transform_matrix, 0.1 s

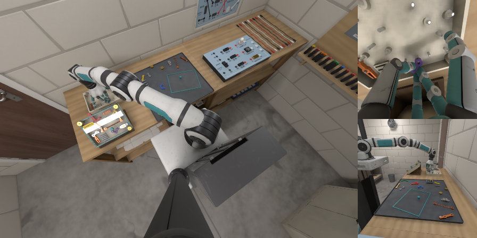R 647 384 48, -18 -4 -98, -93 -32 19, 4, tips 0 -18 145, 89 -29 145, 5 -1 149, -4 5 146, -93 -30 144. Base. Camera -8 161 824, 31 -19 -93, -51 -86 0
matrix: 0.325 -0.928 -0.181 0.647 -0.945 -0.323 -0.044 0.384 -0.018 0.186 -0.982 0.048; gripper: 0.004; thumb: 0.000 -0.018 0.145; index: 0.089 -0.029 0.145; middle: 0.005 -0.001 0.149; ring: -0.004 0.005 0.146; little: -0.093 -0.030 0.144
base: 0.000 0.000 0.000

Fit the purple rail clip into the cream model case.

matrix: 0.331 -0.926 -0.179 0.647 -0.944 -0.328 -0.047 0.385 -0.015 0.185 -0.983 0.046; thumb: 0.001 -0.002 0.136; middle: -0.011 -0.014 0.136; ring: 0.006 -0.009 0.135; little: -0.092 -0.030 0.144
